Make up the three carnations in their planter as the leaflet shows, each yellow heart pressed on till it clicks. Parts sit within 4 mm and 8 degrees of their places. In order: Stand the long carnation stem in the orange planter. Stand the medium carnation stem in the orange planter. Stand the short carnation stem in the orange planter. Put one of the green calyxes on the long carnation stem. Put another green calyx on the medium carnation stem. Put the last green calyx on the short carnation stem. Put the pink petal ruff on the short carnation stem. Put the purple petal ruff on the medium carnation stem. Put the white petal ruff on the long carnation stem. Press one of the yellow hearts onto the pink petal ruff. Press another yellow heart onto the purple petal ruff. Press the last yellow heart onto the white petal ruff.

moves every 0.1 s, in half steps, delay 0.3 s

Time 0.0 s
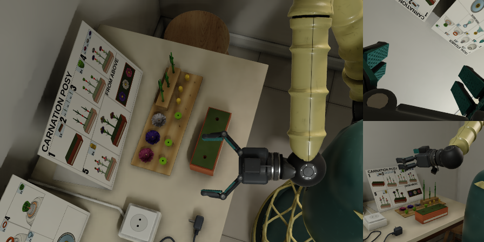C567 R503754336400508506497529404112e568692438

hold
B495500500
B481500500
B467500500
B461500500
B465500500
B478500500
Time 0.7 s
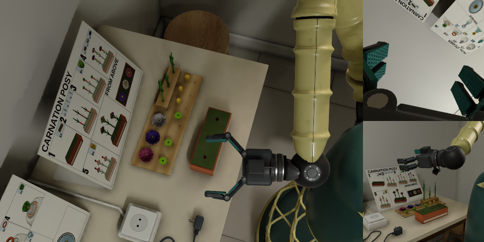C567 R509754333400508506497529404112e575693435

hold
hold
hold
hold
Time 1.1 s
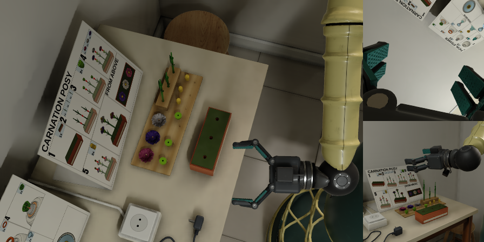C567 R519754330400507506496529404112e584692432

hold
hold
hold
R501498497
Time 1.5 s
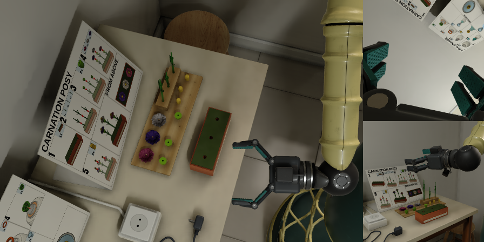C567 R519754330400507506496529404112e585692432

R497498495500498500500
R494496492501494502500
R490492489501492502500e505500506
R488490486501490502500e510498506
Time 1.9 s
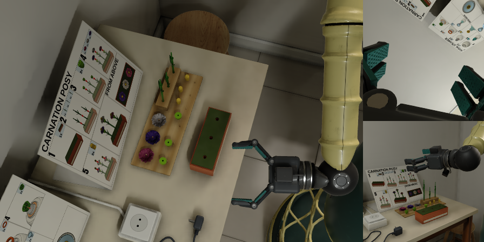C567 R519754330400507505497529404112e584692432

R486488480504486503500e509500509
R483486475504482503500e509502513
R482482473504480504500e510502515
R481478471505478506500e511502517
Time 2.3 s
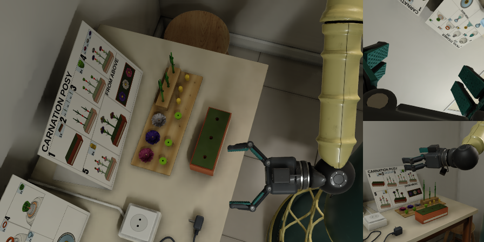C567 R516752327400506498504530405112e586692434

R482476469508476507500e512502519
R481476467510474506500e513504521
R483476466511472508500e514504522
R486474467514470511500e515504526
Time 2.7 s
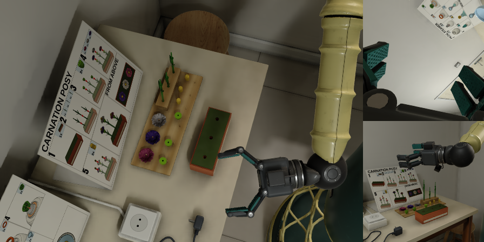C567 R512747321402502483517535408112e588692436

R488474468517468512500e518504527
R491474469520466512500e519506529
R493476472522466513500e519508529
R495482476525466514500e517508529
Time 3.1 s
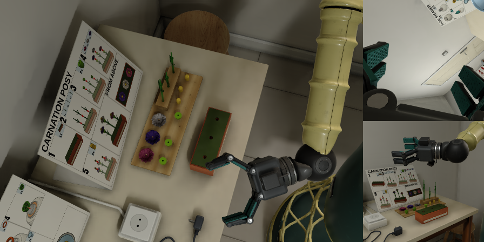C567 R509742314407499463533546417112e591693440

R497488481530466516500e520508530
R500492487533466517500e521508532
R502500495536466518500e521510532
R504508503539468516500
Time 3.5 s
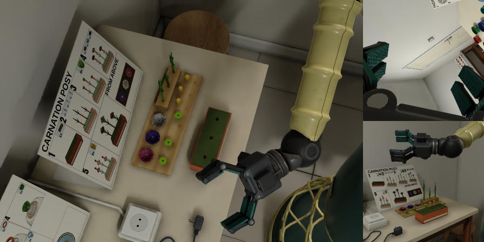C567 R508738308419498441545564437112e595694446

R502518513542470517500e523510531
R500526522544472516500e522510529
R498532532546472515500e522512529
R496540545550474515500
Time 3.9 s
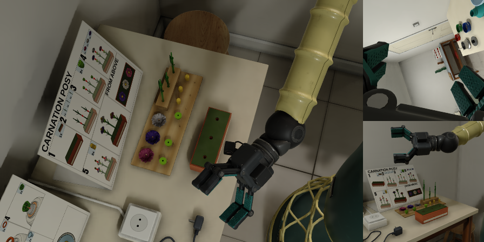C567 R508740309435508425546583469112e600695452

R493544557550478515500
R490548565551480512500
R488552578552482510500e523508524
R486552588554484509500e522508522
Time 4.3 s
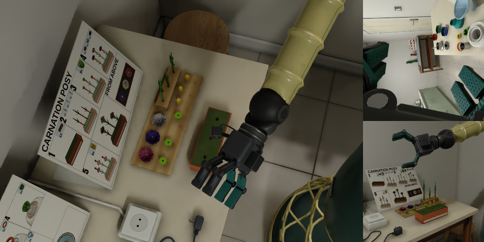C567 R507748318447529420538592509112e605698458

R484554598555488506500e523508520
R482552606554490504500e524506517
R482546610551492503500e523506515
R483544616552494501500e522504513
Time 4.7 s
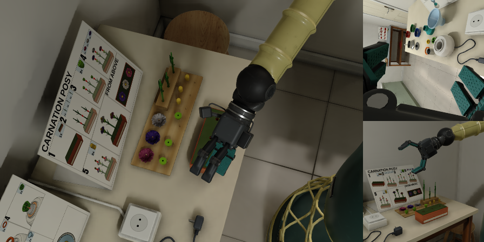C567 R505760337454555430528584548112e609701464

R484538620549496500500e520504512
R486534619548498498500e520504512
R488528618546500497500e518504509
R491522615543500496500e518504509
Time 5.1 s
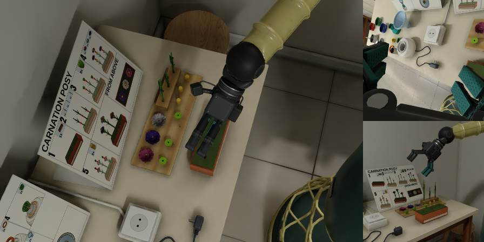C567 R501769362456576452522561576112e614703469

R494516608540502495500e515502508
R497512605538504496500e514500506
R499510595534504496500e513500504
R501506587530504494500e511502504
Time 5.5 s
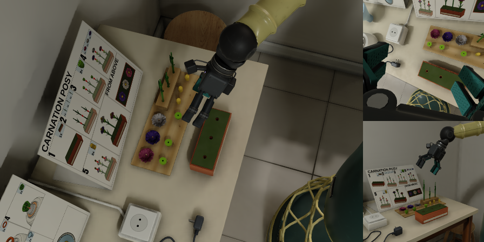C567 R499775387458588477522535591112e618706472

R502504575526504494500e508502503
R501502564522504495500e506500504
R503500555519504497500e505498502
R503498541516504496500e504498500
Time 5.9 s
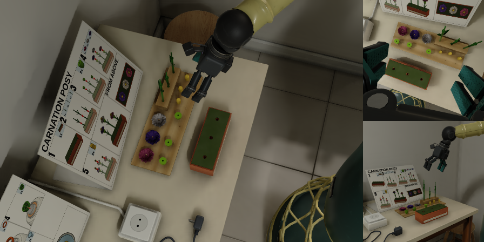C567 R499776407461592497525513596112e620707475

R503498528512502496500e502500499
R501498515508502498500
R501498506
R500500500
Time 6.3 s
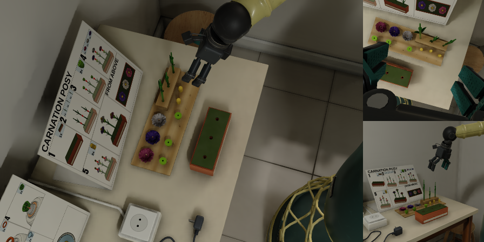C567 R500777417464593509527501596112e621708476

hold
hold
hold
hold
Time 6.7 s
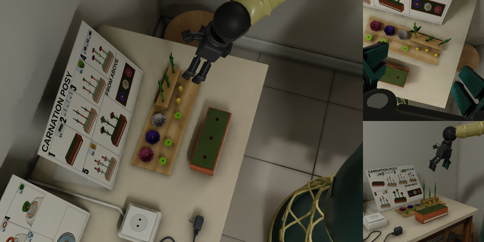C567 R500777418464593511528500596112e622707475

hold
R501498497
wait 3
R479506497499500498477
R453512495499498498460
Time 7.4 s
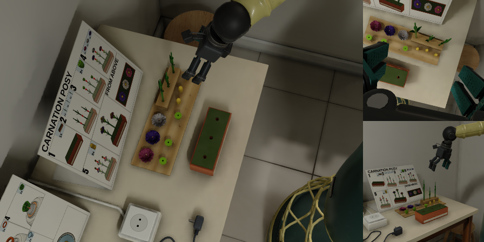C567 R500776417464593511528500596112e622707475

R429524493500498496460e433504482
R420534493500496496460e419510481
R418542492500496496460e416512480
R420544493498496496466
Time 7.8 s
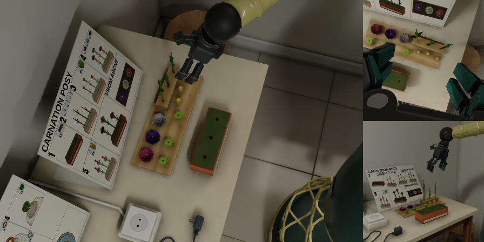C567 R491779417466593510527500596073e613707472

R436542492498498496500
R455534496
R479518497
hold
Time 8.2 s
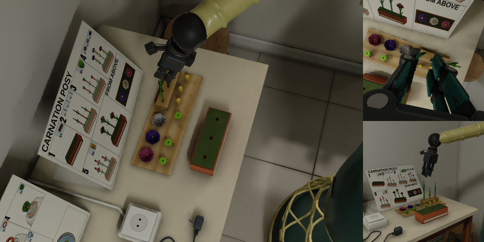C567 R475788415470595508524500597024e596710468

hold
hold
R496514500
R492528502501498502500e488512506
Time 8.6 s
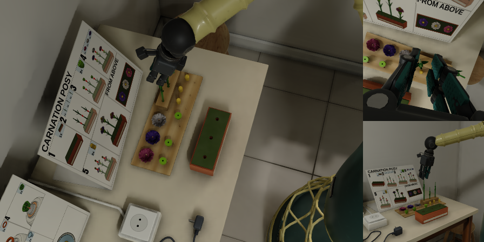C567 R472791415469595508524500597024e593710467

R490536503e485516505
R490534503e486512503
R491526500500500500500
R496516500
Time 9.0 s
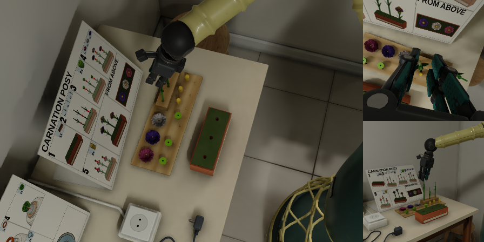C567 R471796416469595508524500597024e591712467

hold
R500500500
R499498498500500500476
hold
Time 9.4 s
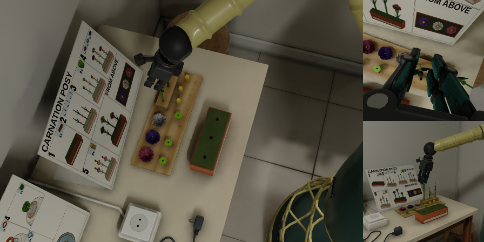C567 R470800416469595508524499597024e589713467

hold
hold
hold
hold
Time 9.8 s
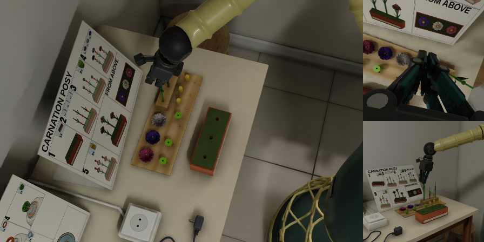C567 R470800416469595508524499597003e589713467

R499474498
R501450497
R508438494e518488500
R515444486e521490501
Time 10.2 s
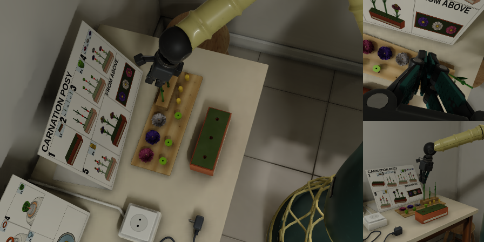C567 R469798416469595509524499597003e590712467

R534454469e527482495
R555462450499500498500e532472488
R570474435e536470486
R575484431498500496500e533472486
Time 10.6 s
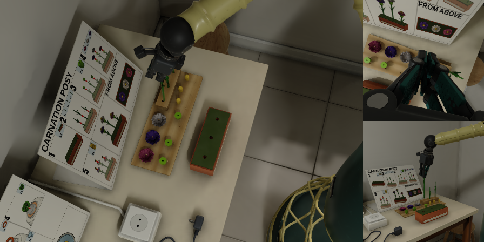C567 R473786413469595508524500597003e594709466

R578494432e530474485
R578496432497500495500e528474484
R577502430e524476481
R571506433e520478481
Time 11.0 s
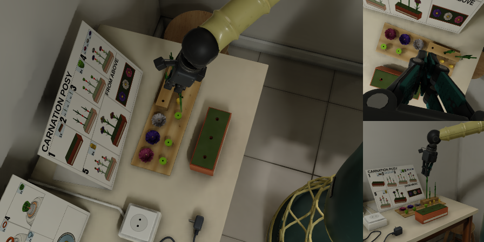C567 R489782399470595507524500597003e602703463

R558512446e512484485
R542512463498500496500e508490489
R521510480e502496495
Re499500498
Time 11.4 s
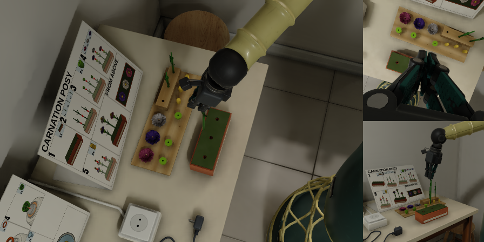C567 R504783385471595507524500597003e607698459

R501500497500500500500
R500500500
hold
R498508501
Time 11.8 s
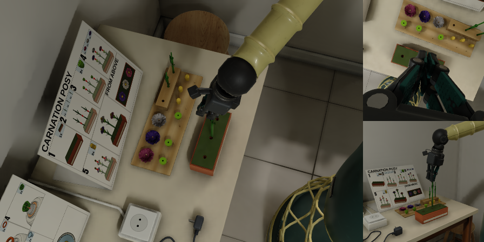C567 R507784383472596506524501597003e607697458

R497516499
R497520499
R499520498
R500524500e489504501
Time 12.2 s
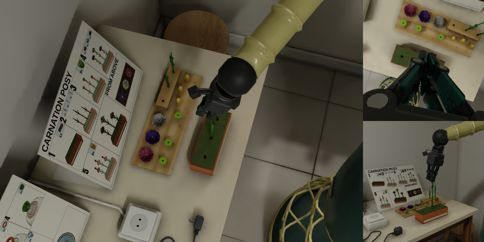C567 R506786383472596506524500597003e607697458

R500528500e487506502
R500528500e489506501
R500524500e491504500
R500518500e493502499
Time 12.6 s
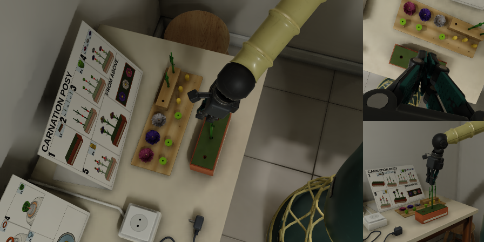C567 R506791383472596507524500597003e605698458

R500514500e495502498
Re497502499
hold
hold
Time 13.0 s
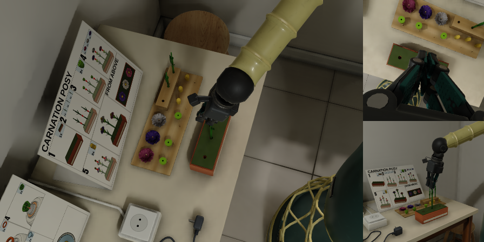C567 R506795383472596507524500597003e603698458

R500504500
R500500500500500500514
R500500500500500500512
hold
hold
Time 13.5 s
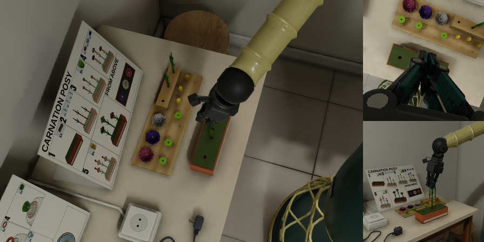C567 R506795383472596507524500597004e604698458

R499494498
R500472500
R497444504501500502500e520494503
R492422520501502502500e528498511
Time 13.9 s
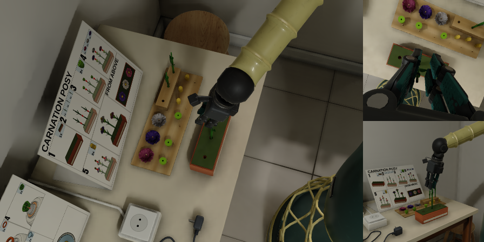C567 R506795383472596507524500597018e604698458

R484420539501504502503e531502518
R473438565e527512527
R464464583502502504500e520520535
R458494595503504505500e511528539
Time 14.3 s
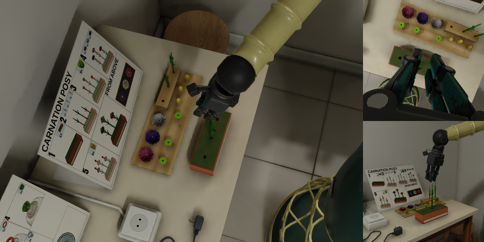C567 R504780387471595507525500597021e609698460

R457516598503504505500e505532540
R459530597504504503500e501534538
R461538596504504503503e497534535
R460548594503504505500e497536535
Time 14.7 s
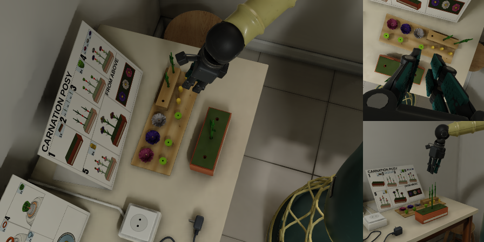C567 R496777407469595509527500596021e612703468

R461552591503504505500e495536534
R464558588503504505500e491536531
R465558582e490534530
R472552568502502504500e489532523
